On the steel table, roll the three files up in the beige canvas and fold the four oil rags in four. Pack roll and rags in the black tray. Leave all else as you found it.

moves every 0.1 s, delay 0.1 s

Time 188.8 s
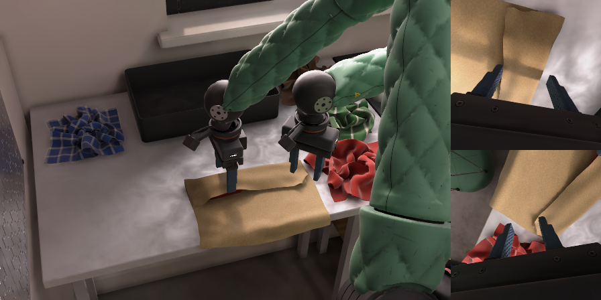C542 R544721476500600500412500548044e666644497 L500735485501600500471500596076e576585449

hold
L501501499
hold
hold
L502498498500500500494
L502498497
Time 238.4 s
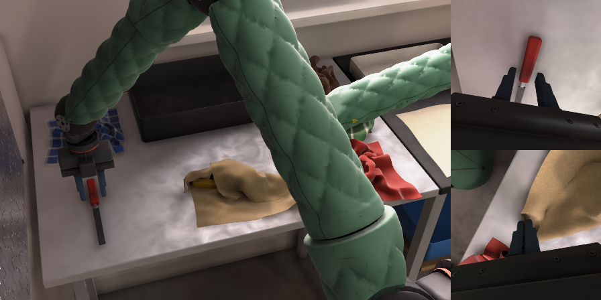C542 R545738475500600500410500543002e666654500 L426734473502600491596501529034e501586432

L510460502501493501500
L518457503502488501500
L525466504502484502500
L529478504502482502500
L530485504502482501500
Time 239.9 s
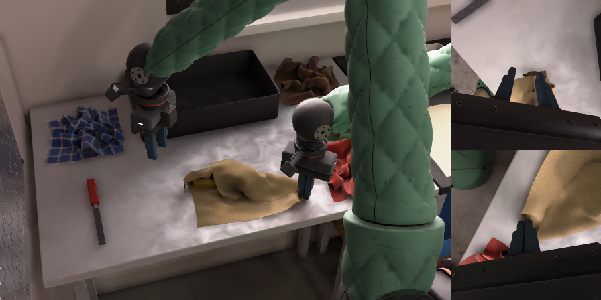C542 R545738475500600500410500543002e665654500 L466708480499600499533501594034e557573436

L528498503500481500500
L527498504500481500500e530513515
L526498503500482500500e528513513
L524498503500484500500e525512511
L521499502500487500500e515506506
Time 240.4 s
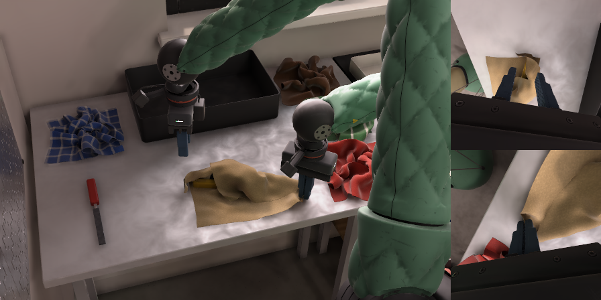C542 R545738475500600500410500543002e665655500 L480707482499600499499501600034e575577440

L516499501500490500500e505502503
L510498501500493500500e500501503
L505498500
hold
hold
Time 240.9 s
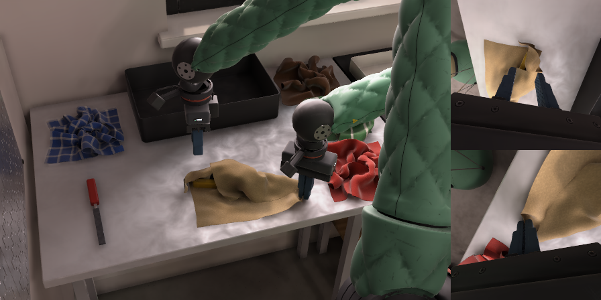C542 R545738475500600500410500543002e665654500 L485708483499600499489501599034e577576438

L500500499501504500494
L499502498501509500500
L498505497500513500500
L498506497500516500500
L497507497500518500500
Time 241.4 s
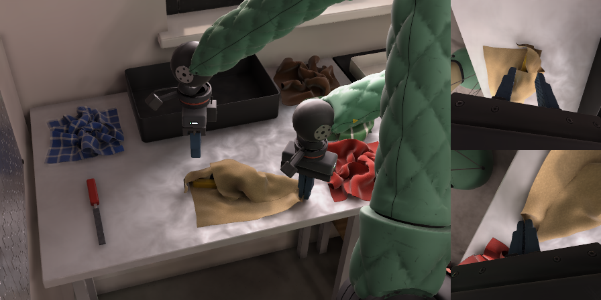C542 R545738475500600500410500543002e665654500 L484710482499600499507501600034e571574436

L498507496500518500500
L498507496500518500500e484503506
L498507497500518500500e490508511
L497507497500518500500e494511515
L497507497500518500500e494510515
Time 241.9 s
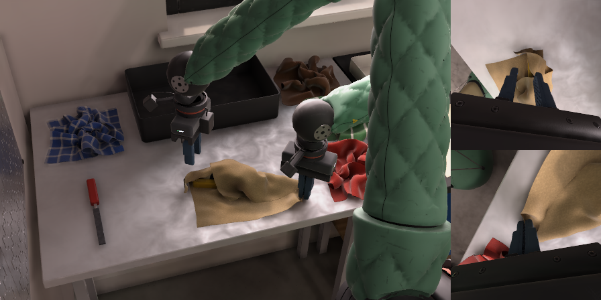C542 R545738475500600500410500543002e665655500 L482715481499600499539501592028e565574437

L497507496501518500497e489507511
L497507496501518500500e488507510
L497507496500518500500e491509512
L498507497500518500500e495511515
L498507497500518500500e494511515
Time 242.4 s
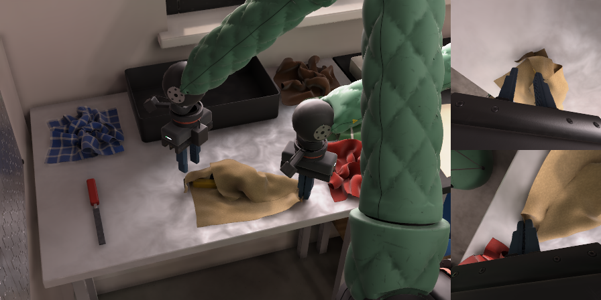C542 R545738475500600500410500543002e665654500 L480720480500600500568500573025e561575439

L497507497500517500500e489508510
L497508496500517500500e487508510
L497509496501518500500e490510513
L497513497501518500500e491513517
L498517497500517500500e489515519
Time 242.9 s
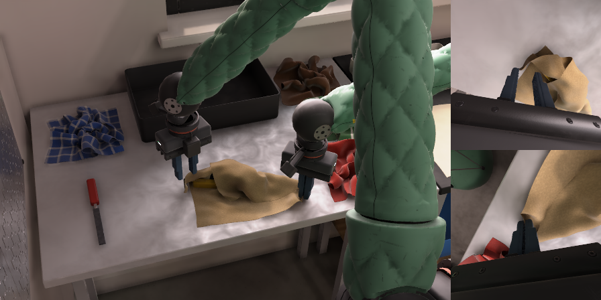C542 R545738475500600500410500543002e665654500 L478726478500600501588500547025e557578442

L499520498500511500500e486516518
L499522499500505501500e483515517
L500519499e485514515
L501512499e489512513
L501507499500500500500e494510511
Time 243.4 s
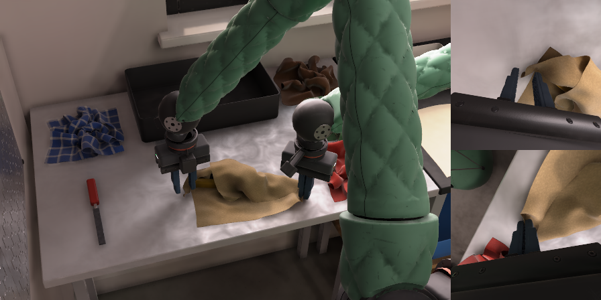C542 R545738475500600500410500543002e665654500 L477737478500600500593500537025e550582446

Le497508509
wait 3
L501498499
L501498499500500500493
hold
hold
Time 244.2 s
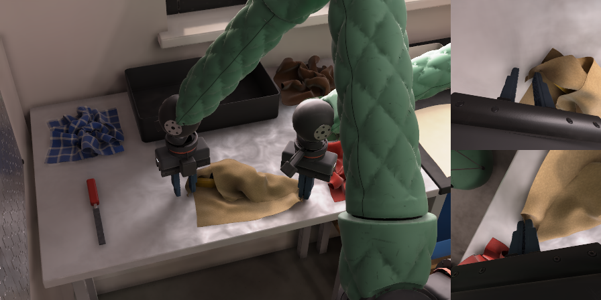C542 R545738475500600500410500543002e665654500 L477737478500600500593500537018e549582447

L501498499500500500493
hold
L501498499501500500496
hold
L501498499500500500497
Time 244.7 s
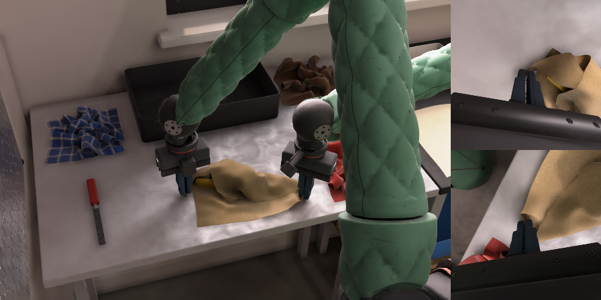C542 R545738475500600500410500543002e665654500 L477737478500600501593500537004e549581446

hold
L501499499
hold
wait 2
L499495500500499500500
L498490502500497500500
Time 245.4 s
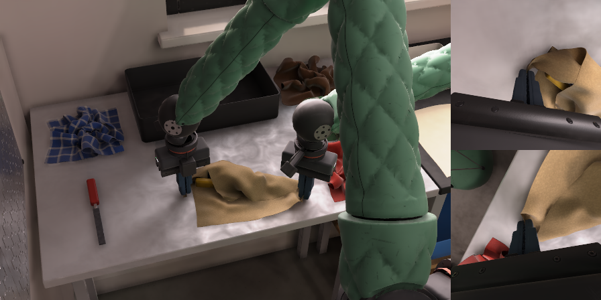C542 R545738475500600500410500543002e665654500 L477737478500600500593500537002e549582446

L496485503500495501500
L495482504500493501500
L494482504500493500500
L494482505500493500500
L493484507500492500500
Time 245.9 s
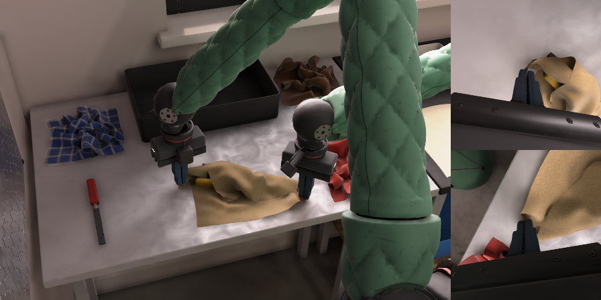C542 R545738475500600500410500543002e665654500 L474730480500600500588500547002e555582447

L493484509500491500500
L493486511500491500500
L494488513500490500500
L493490514500490500500
L493492515501490500500
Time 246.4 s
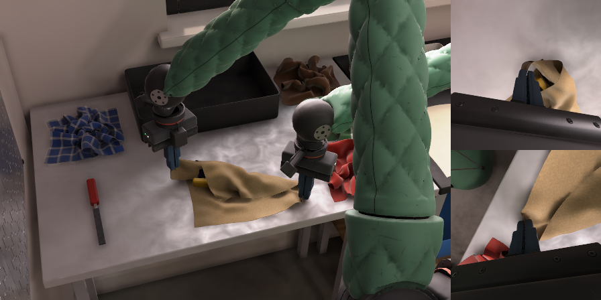C542 R545738475500600500410500543002e665654500 L470723487500600500579500561002e560585451

L494494516501490500500
L494495516500490501500
L494497517500490501500
L496500517500491500500
L496503517500491500500
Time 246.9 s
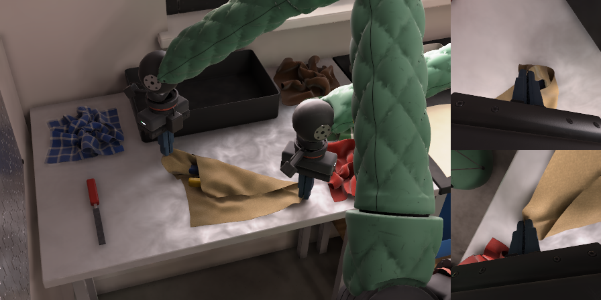C542 R545738475500600500410500543002e665654500 L466721496500600500567500575002e561592457

L496504516501492500500
L497504514501493500500
L497503511501494501500
L498502508500496501500
L499501506500497500500
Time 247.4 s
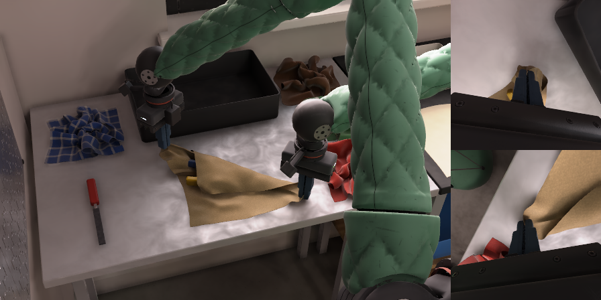C542 R545738475500600500410500543002e665654500 L464724504500600500557500582002e561597462

hold
hold
L501498499
hold
hold
hold
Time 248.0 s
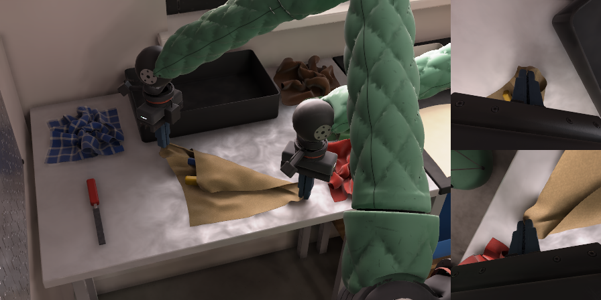C542 R545738475500600500410500543002e665654500 L464725505500600500555500583002e561598463

L499503500500499501500
L498508501500498501500
L497513502500497500500
L496516503500496500500
L496516504501496501500
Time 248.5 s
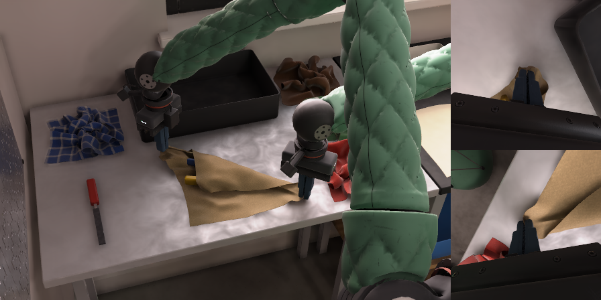C542 R545738475500600500410500543002e665654500 L462731506500600500552500586002e559602466

L497513503501496501500
L498508501
L498505501500498501500
L499503500
hold
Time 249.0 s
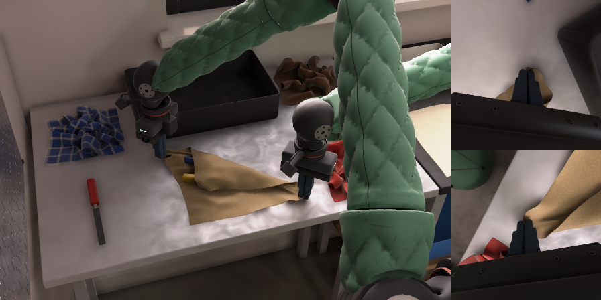C542 R545738475500600501410500543002e665654500 L461736508500600500548500588002e557606469

hold
hold
hold
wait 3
L500498499500500500532
hold
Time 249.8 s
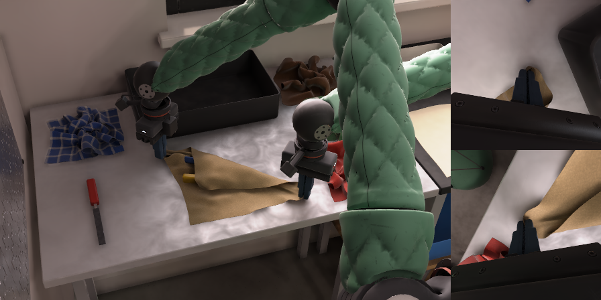C542 R545738475500600501410500543002e665654500 L461736508500600500548500588010e557606469

hold
hold
hold
hold
hold
L501489499500499500500
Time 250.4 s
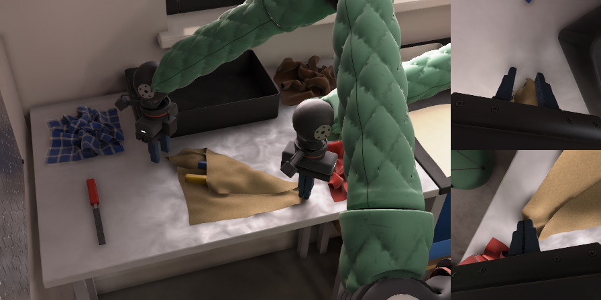C542 R545738475500600500410500543002e665654500 L461736508500600500548500588034e557606469

L501479498500498500500e502499499
L504470495501496500500e507494496
L509467491500494500500e514493495
L517469484500491501500
L523478478500489500500
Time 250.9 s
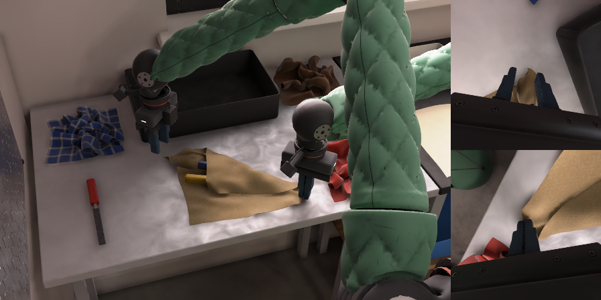C542 R545738475500600500410500543002e665654500 L463724505500600500541500591034e565599464

L524485478500489500500
L521489481500490500500
L516492485500493500500
L511494488500495500500
L506496493
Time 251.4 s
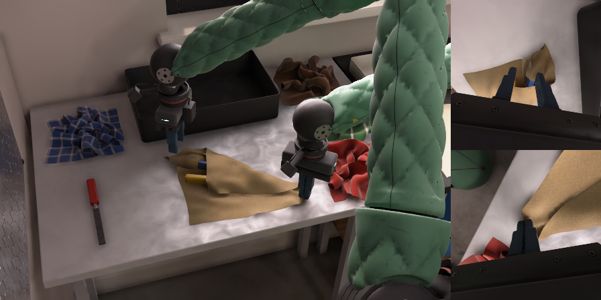C542 R545738475500600500410500543002e665654500 L473718495499600501525500597034e576596459

hold
hold
hold
hold
L505503496500498500497
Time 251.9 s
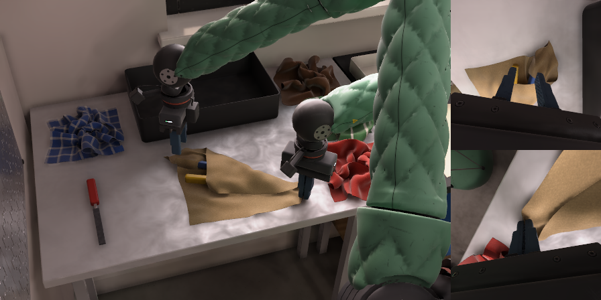C542 R545738475500600500410500543002e665654500 L474718495499600501524500597034e577595459

L510509492499496499500
L514514489499494499500
L516518487500494500500e505510508
L516521487500494500500e503511508
L515522489500494500500e502513510
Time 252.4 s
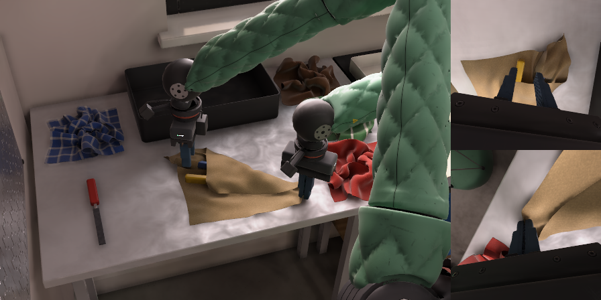C542 R545738475500600500410500543002e665654500 L481726489500600500514500599031e580598460

L510522492
L505520496500499500500
L502515498
L501510499
L501504499
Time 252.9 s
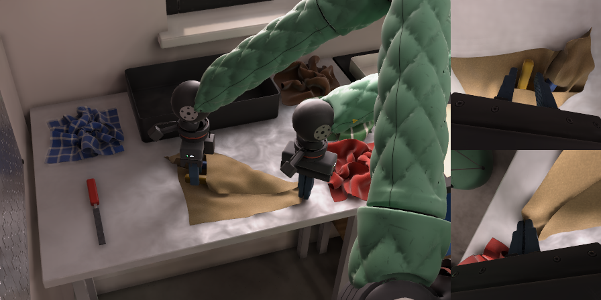C542 R545738475500600500410500543002e665654500 L483737488500600500511500599031e579601464

hold
hold
L501498499500500500492
hold
L501498499500500500492
L501498499500500500492
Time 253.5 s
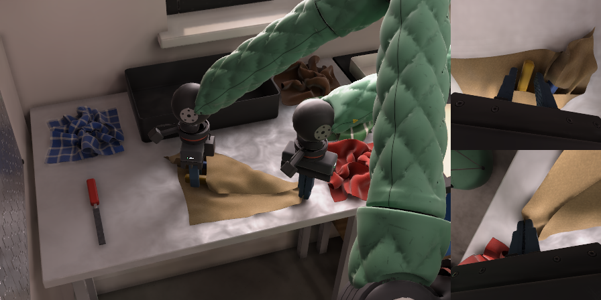C542 R545738475500600500410500543002e665654500 L483737488500600500511500599023e579602464

hold
hold
L501498499500499500492
hold
hold
L501498499500501500493
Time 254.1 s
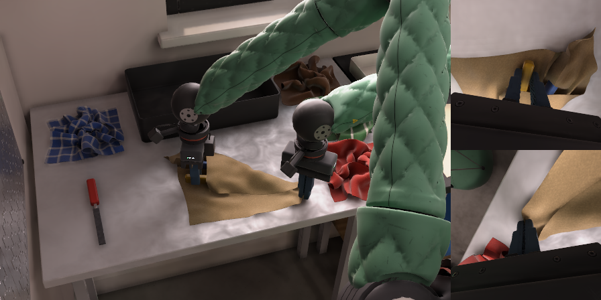C542 R545738475500600500410500543002e665654500 L483737488501600499510501600016e579602464

hold
L501498499500500500493
hold
hold
L493494500501500501500
L485490501
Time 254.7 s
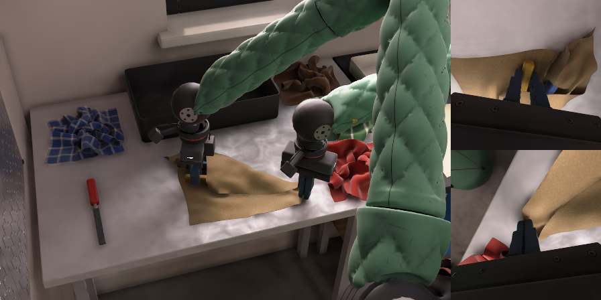C542 R545738475500600500410500543002e665654500 L483737488501600499510501599015e578602464

L475489502
L468491502
L465494502e468508510
L464495503
L465496503
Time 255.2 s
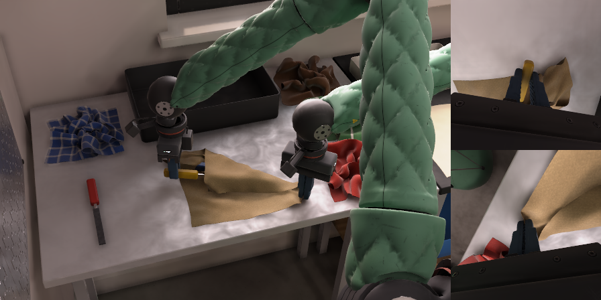C542 R545738475500600500410500543002e665654500 L467733489500600500510500599015e564602466

L465496502
L464495502501500501500
L465495502501501501500
L469496501500506501500e468510504
L475497499500512500500e469506501
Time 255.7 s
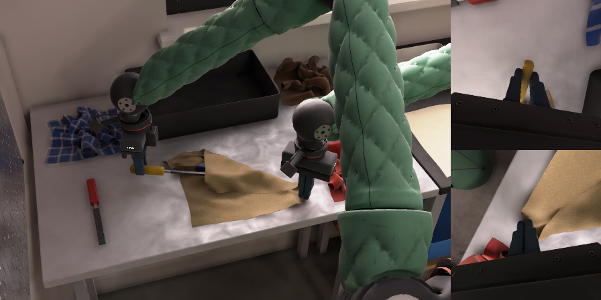C542 R545738475500600500410500543002e665654500 L447732491500600500512500599015e549605468

L483496498500515500500e476503500
L488496497500516501500
L491497497500516501500
L493498497501516500500
L494497497501517500500
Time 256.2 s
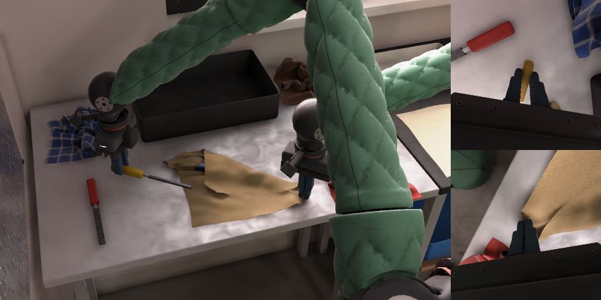C542 R545738475500600500410500543002e665654500 L439732490499600500539500592015e539602464

L495497496500517500500
L496497496500516500500
L496498496500515500500
L496498496500516500500
L497498497500517500500
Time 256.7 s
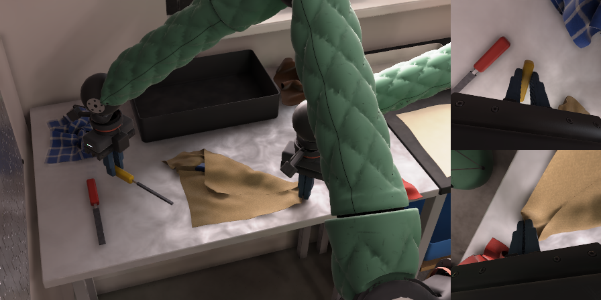C542 R545738475500600500410500543002e665654500 L436731489500600500565500576015e533598460

L497497496500516500500
L496497496500516500500
L496497496500516501500
L496498496500516501500
L496499496500516500500
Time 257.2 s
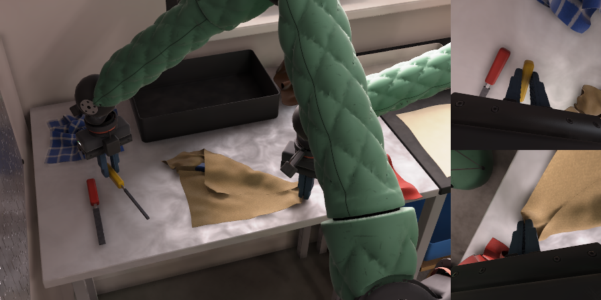C542 R545738475500600500410500543002e665654500 L433731487499600500585501553015e527595455

L496499496500516500500
L496502496500514500500
L496506495500512500500
L498509496500507500500
L500509498e487511505
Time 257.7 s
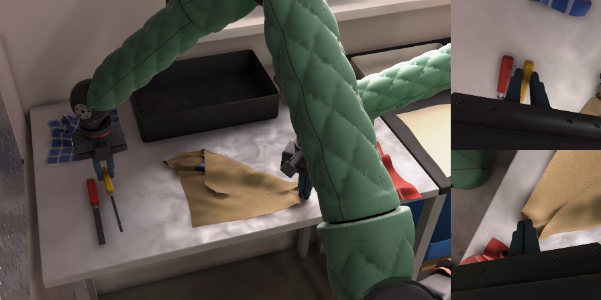C542 R545738475500600500410500543002e665654500 L431734486500600500596500530015e520594452

L501506499e491511506
hold
hold
hold
hold
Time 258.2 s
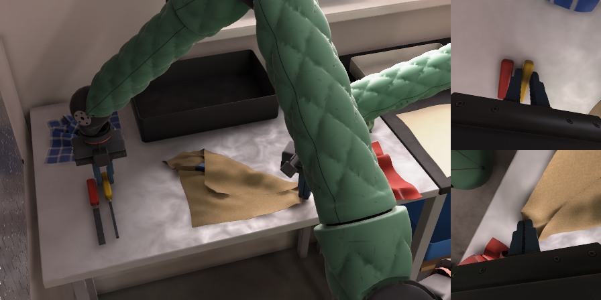C542 R545738475500600500410500543002e665654500 L430737485500600500596500529015e519594452

L502499495
L503500492500501500500
L502500494
hold
hold
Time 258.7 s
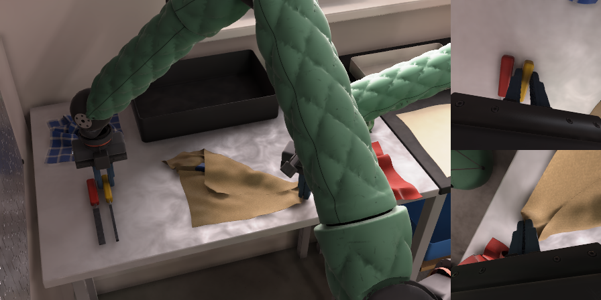C542 R545738475500600500410500543002e665654500 L431737484500600500596500528015e518594451

L501499499500500500510
L501499499501500500507
hold
hold
hold
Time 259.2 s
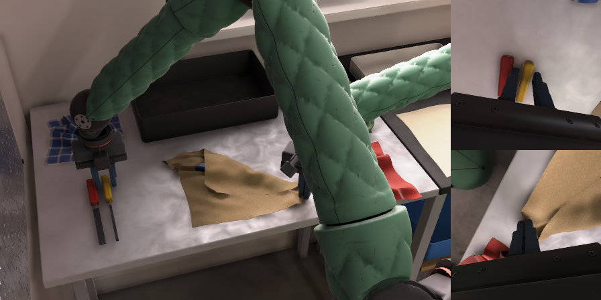C542 R545738475500600500410500543002e665654500 L431737484500600500596500528022e518594451

hold
Le495507505
Le489504498
Le484501493
L501495498e486501494
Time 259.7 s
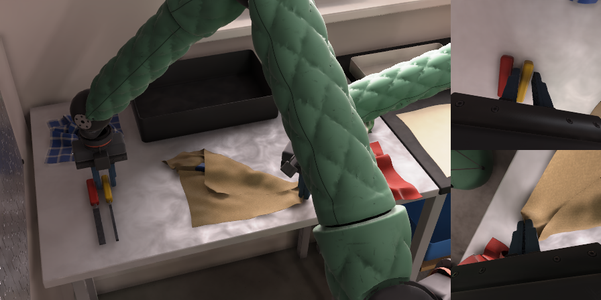C542 R545738475500600500410500543002e665654500 L431737483500600500596500528022e514592447

L502485499500499500500e500501502
L504475500500497500500
L510466502500494500500
L515465503500490500500
L521472504500485500500
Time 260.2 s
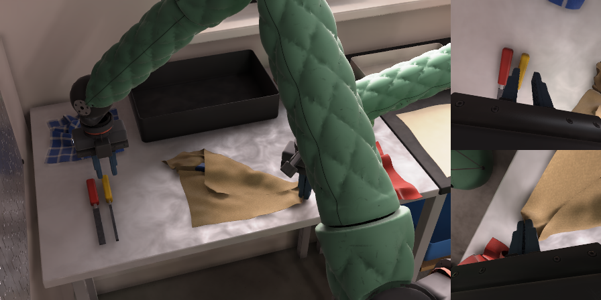C542 R545738475500600500410500543002e666654500 L434725484500600501593500536022e523586445

L525483505500483500500
L527491506499482500500
L527493506500482500500
L527493506500482500500
L528493505500482500500
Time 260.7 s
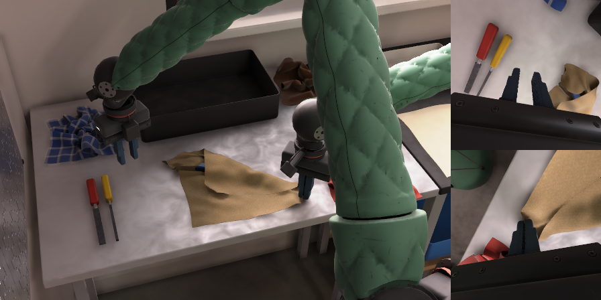C542 R545738475500600500410500543002e665654500 L448720488500600500576500565022e541586450

L529494506500482500500
L529496506500482500500
L529497507500482500500
L529497507500483500500
L529499506500482499500e527513512
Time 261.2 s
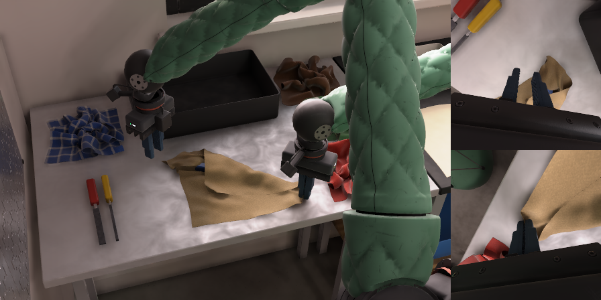C542 R545738475500600500410500543002e665654500 L463718492499600500550500586022e561589455

L529500506500482499500e526514512
L530501507500482500500e529516513
L530501507500483500500
L526500506500485500500
L522500505500487500500e515509505
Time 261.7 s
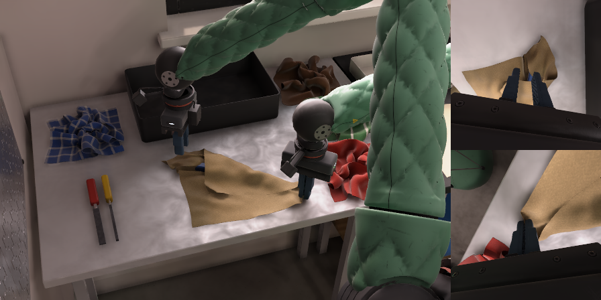C542 R545738475500600500410500543002e665654500 L478719496500600500521500598022e577594457

L517500503500490500500e507505503
L511499501500493500500e505507505
L506499500e503508507
Le499508507
hold
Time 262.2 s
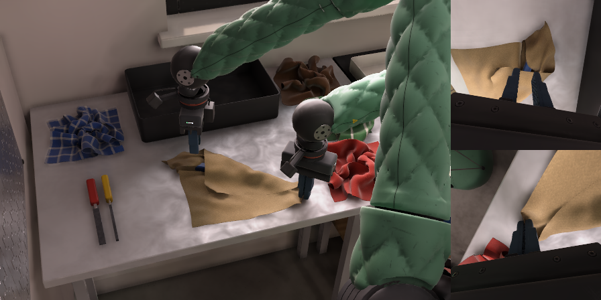C542 R545738475500600500410500543002e665654500 L483720497500600500510500600022e581594457

hold
L501501500501501500509
L502505501501502500500
L502509502500504500500
L502512502500505500500
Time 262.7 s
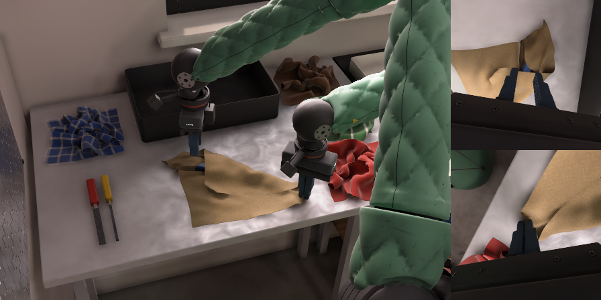C542 R545738475500600500410500543002e665654500 L483723498500600500513500599031e580594457

L502514502500505500500
L502513502500504500500
L503513502500504500500
L503513501
L502513499501501500500
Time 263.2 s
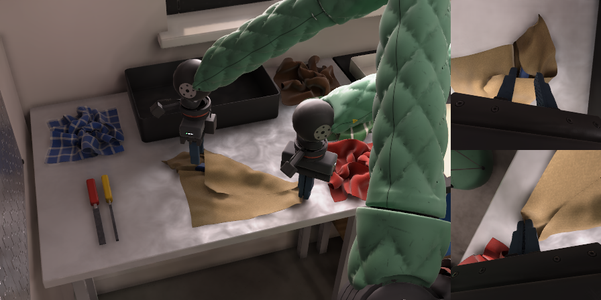C542 R545738475500600500410500543002e665654500 L484731499500600500520500598031e576597460

L503513498
L508509497
L513504497
L514501497
L512501496
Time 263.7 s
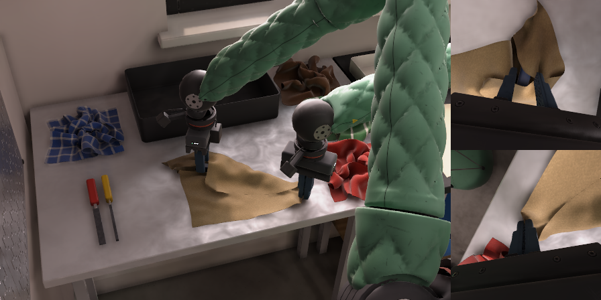C542 R545738475500600500410500543002e665654500 L488736498500600501521499598031e578598461

L509501497
L506501498
L504500499
hold
hold
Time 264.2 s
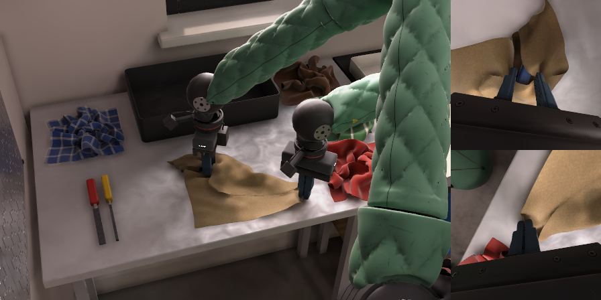C542 R545738475500600500410500543002e665654500 L491737498500600501521499598031e580598461

hold
L501498499500500500494
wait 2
L501499499500500500494
hold
L501499499500500500494
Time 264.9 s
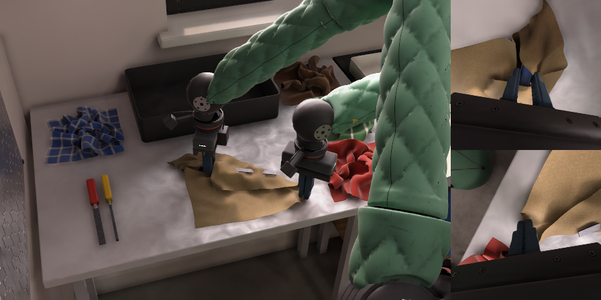C542 R545738475500600500410500543002e665654500 L491737498500600501521499598020e580598461

L501498499
L501498499500500500494
hold
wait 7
Le492502503
Le485496500
